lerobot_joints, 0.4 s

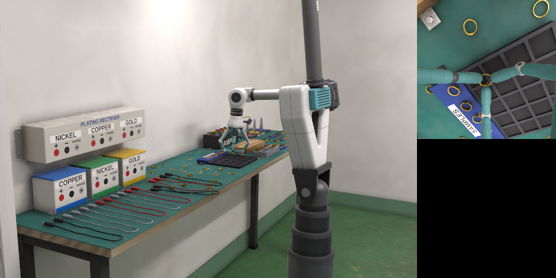R joints 86 69 -83 86 -94 82 72, 574 -414 6, 8 2 -100, -57 82 -3, 16, tips 0 -14 167, 12 7 167, -13 7 167. Torso joints 263. Base. Camera -595 1526 542, 55 -81 -19, -83 -56 0
{"j1.pos": 85.9, "j2.pos": 69.0, "j3.pos": -82.9, "j4.pos": 86.2, "j5.pos": -94.4, "j6.pos": 82.3, "j7.pos": 72.1, "grip.pos": 9, "thumb_x.pos": 0.0, "thumb_y.pos": -13.9, "thumb_z.pos": 166.5, "index_x.pos": 12.4, "index_y.pos": 7.0, "index_z.pos": 167.2, "middle_x.pos": -12.8, "middle_y.pos": 6.7, "middle_z.pos": 166.9, "t1.pos": 262.7, "forward.pos": 0.0, "left.pos": 0.0, "turn_left.pos": 0.0}

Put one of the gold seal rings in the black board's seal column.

{"j1.pos": 85.4, "j2.pos": 66.7, "j3.pos": -83.6, "j4.pos": 82.3, "j5.pos": -95.0, "j6.pos": 80.4, "j7.pos": 70.6, "grip.pos": 9, "thumb_x.pos": 0.0, "thumb_y.pos": -14.8, "thumb_z.pos": 166.2, "index_x.pos": 13.5, "index_y.pos": 6.9, "index_z.pos": 167.2, "middle_x.pos": -13.6, "middle_y.pos": 6.8, "middle_z.pos": 166.7, "t1.pos": 262.0, "forward.pos": 0.1, "left.pos": -0.1, "turn_left.pos": 0.0}
